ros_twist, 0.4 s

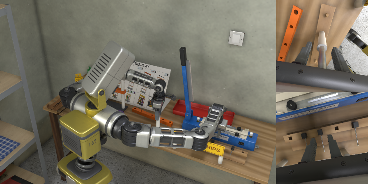R 573 -377 117, 25 7 -97, 26 -97 0, 29. L 473 -46 137, -1 0 -100, -91 -41 0, 50. Base. Camera -756 -969 1294, 63 56 -54, 66 -75 0

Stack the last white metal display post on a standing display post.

right_twist: {linear: {x: 0.000, y: 0.000, z: 0.000}, angular: {x: 0.00, y: 0.00, z: 0.00}}
right_gripper: {position: 0.029}
left_twist: {linear: {x: 0.000, y: 0.000, z: -0.024}, angular: {x: 0.00, y: 0.00, z: 0.00}}
left_gripper: {position: 0.050}
cmd_vel: {linear: {x: 0.000, y: 0.000}, angular: {z: 0.000}}
